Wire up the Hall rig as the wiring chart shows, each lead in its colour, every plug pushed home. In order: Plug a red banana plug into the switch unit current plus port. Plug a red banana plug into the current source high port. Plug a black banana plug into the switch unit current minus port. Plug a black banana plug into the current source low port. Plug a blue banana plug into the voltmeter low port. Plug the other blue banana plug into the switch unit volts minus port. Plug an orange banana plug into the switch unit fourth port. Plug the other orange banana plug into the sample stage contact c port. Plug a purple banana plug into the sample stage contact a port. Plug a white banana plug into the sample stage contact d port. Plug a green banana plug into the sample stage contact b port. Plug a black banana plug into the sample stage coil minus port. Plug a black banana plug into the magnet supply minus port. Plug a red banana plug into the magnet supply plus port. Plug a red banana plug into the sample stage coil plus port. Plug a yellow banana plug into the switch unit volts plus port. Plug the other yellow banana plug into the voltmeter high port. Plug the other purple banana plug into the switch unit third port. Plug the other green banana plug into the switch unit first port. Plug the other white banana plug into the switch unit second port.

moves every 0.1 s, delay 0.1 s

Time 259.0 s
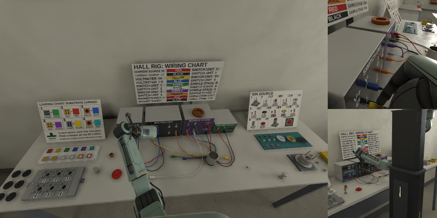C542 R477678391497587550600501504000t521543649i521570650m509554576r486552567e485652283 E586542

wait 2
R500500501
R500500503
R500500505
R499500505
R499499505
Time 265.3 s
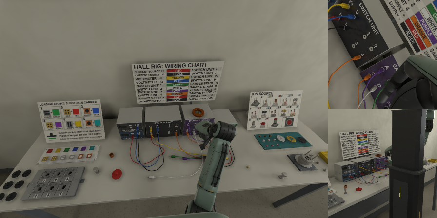C542 R558663367526596512457500590011t519535649i521577650m508552589r487549579e532659274 E586542

R524507492504483494500
R525508492504483494500
R525509492505483494500
R526511492505483495500
R526512491505483496500
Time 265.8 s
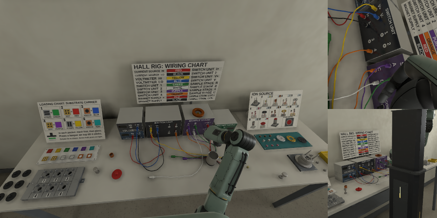C542 R571667364530591529430500571011t519535649i521577650m508552589r487549579e538659269 E586542

R527513491506483496500
R528515491506483496500
R528517491506483496500
R528519491507483496500
R529523491507483497500
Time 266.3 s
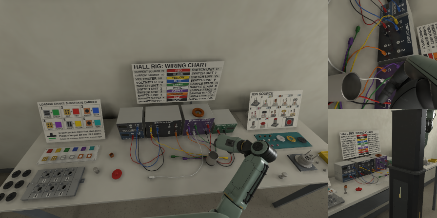C542 R587676359522583550409499541011t519535649i521577650m508552589r487549579e548657266 E586542

R529528492506483498500
R526532493506485498500
R519532494504490498500
R511528496502494499500
R503516498
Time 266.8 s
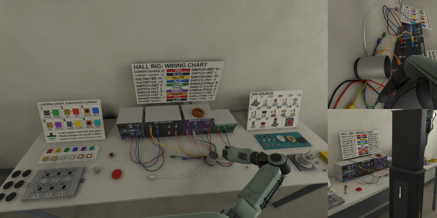C542 R600691356509577564401499516011t519535649i521577650m508552589r487549579e558652267 E586542

hold
R500500500
hold
R500501500t500503500i500499500
R498506501500502499500t500506500i500495500
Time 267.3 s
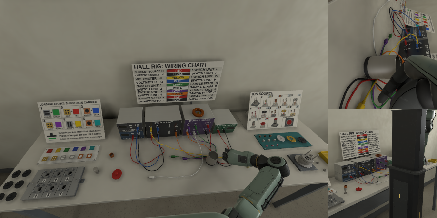C542 R600694356509576564401499515011t519535649i521577650m508552589r487549579e558651267 E586542

R496512501500505499500t500506500
R496515501500506500500t500506500i501495500
R497516500500504500500t500505500i501495500
R498515500500503500500t500502500i500497500
R499514500t500505498i500495498m500500499
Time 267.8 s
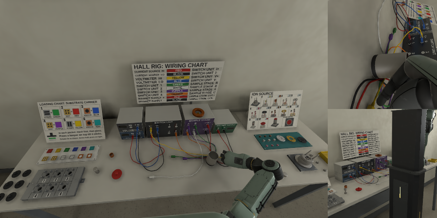C542 R599701356514577563402500522000t520544649i522570650m508552589r487549579e555654265 E586542

R499511500t500501500i500499500m499500500
R500508500t500503499i500498499m499500500
Rt501508498i501492498m500500498r500500497
R500501501t502515495i503486495m501500496r500500496
R501500506t501514495i502486495
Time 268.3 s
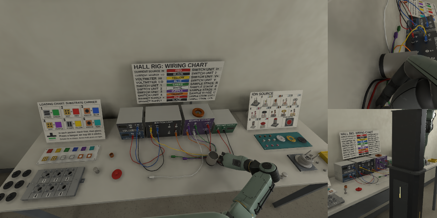C542 R599706357515577563403500523000t520549648i522564649m508553588r487549578e554655264 E586542

R503500511t499495501i499504501m500500503r500500503
R504501515i499505502
R504500517
R504500516
R504501517
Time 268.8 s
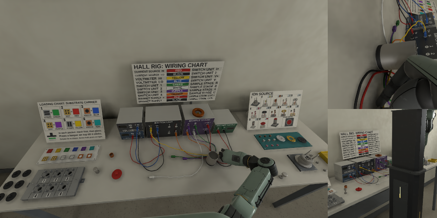C542 R601705364515577563403500523000t519545648i522568650m508552590r487549580e557651269 E586542

R504501516i500499500
R504500515
R502496509
R501491504
R500487500
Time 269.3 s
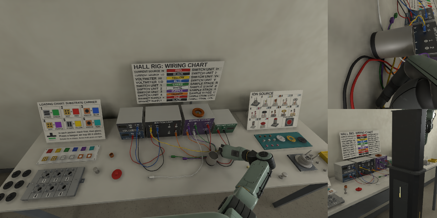C542 R602705370515577562403500523000t519545648i522567651m508552590r487549580e561646275 E586542

R500486499
R500492500
hold
hold
hold
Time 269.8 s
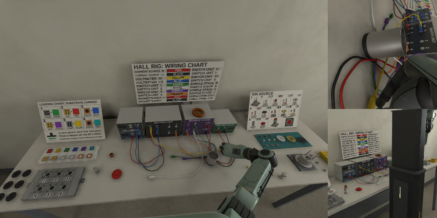C542 R602700370515577563403500523000t519545648i522567650m508552590r487549580e561646274 E586542

R499493500500503500500t500499500i500502500
R499488500500506500500t500495500i499505500
R498488501500511500500t500492500i499508500
R498491502500515500500t500492500i499508500
R498493502500516500500
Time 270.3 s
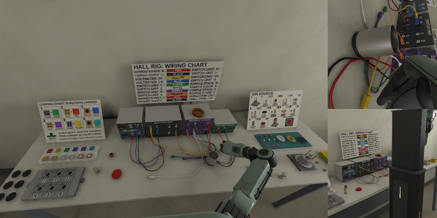C542 R602696371522577560406500535005t519539648i521573650m508553590r487549580e557650272 E586542

R498495502501517500500
R498497502501518500500
R498497502501519500500
R498497503501519500500
R498499503501518500500
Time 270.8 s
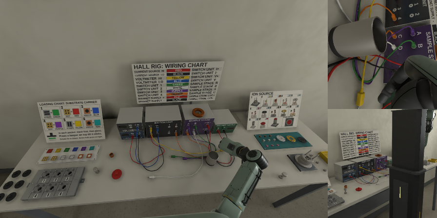C542 R602694372541577549424499565010t519535648i521577650m508553590r487549580e546657266 E586542

R499499503501518500500
R498499503500518500500
R498499503500518499500
R498500503501518499500
R499500504501518500500
